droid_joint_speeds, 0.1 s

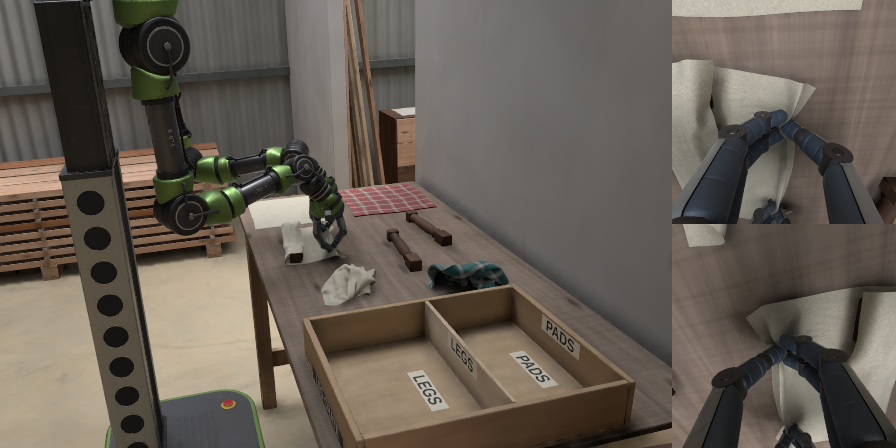R joints -24 -5 106 -22 -67 -146, 476 -91 26, 1 -1 -100, -99 13 -1, 0, tips 0 -8 146, 12 4 147, -12 5 147. L joints -23 -1 102 -12 -62 -163, 500 68 27, 2 0 -100, 99 -13 2, 0, tips 0 6 147, 12 -5 148, -12 -6 148. Torso joints 704. Base. Camera 113 -1650 685, 22 91 -35, 97 -25 -4

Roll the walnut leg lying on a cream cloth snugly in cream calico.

[-0.11, -0.13, 0.24, -0.14, -0.03, 0.09, 1.00, 0.000, 0.000, 0.000, 0.000, 0.000, 0.000, 0.000, 0.000, 0.000, -0.06, -0.15, 0.28, -0.10, -0.01, 0.05, 1.00, 0.000, 0.000, 0.000, 0.000, 0.000, 0.000, 0.000, 0.000, 0.000, 0.000, 0.000, 0.000, 0.00]
